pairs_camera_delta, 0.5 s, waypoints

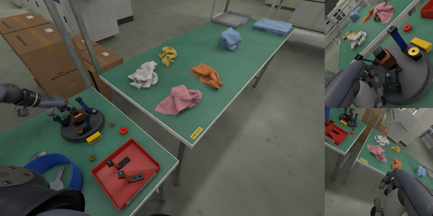R 438 94 331, 1 67 75, -56 -61 55, 12, tips 17 28 107, 17 66 107, 6 44 74, -10 40 66, -22 39 59. L -460 40 717, 0 67 74, -80 45 -40, 5, tips 18 -32 107, 18 -59 109, 6 -45 65, -10 -43 57, -22 -41 52. Base. Head 20 48. Camera 1440, 0 -67 -74

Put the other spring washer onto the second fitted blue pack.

R: position x=+0 y=+0 z=+0 rotation rx=-0.1 ry=+0.1 rz=+0.7 grip=+1 thumb thumb_x=+0 thumb_y=-1 thumb_z=+0 index index_x=+0 index_y=+0 index_z=+0 middle middle_x=+0 middle_y=+0 middle_z=+0 ring ring_x=+0 ring_y=+0 ring_z=-1 little little_x=+0 little_y=+0 little_z=+0 | L: position x=+0 y=+3 z=+4 rotation rx=+0.5 ry=+0.0 rz=+0.0 grip=-5 thumb thumb_x=-1 thumb_y=-3 thumb_z=-2 index index_x=+1 index_y=+5 index_z=-3 middle middle_x=+0 middle_y=+0 middle_z=+0 ring ring_x=+0 ring_y=+0 ring_z=+0 little little_x=+0 little_y=-1 little_z=+0 | base forward=+0 left=+0 turn_left=+0.0 | head pan=-0.3 tilt=+0.0
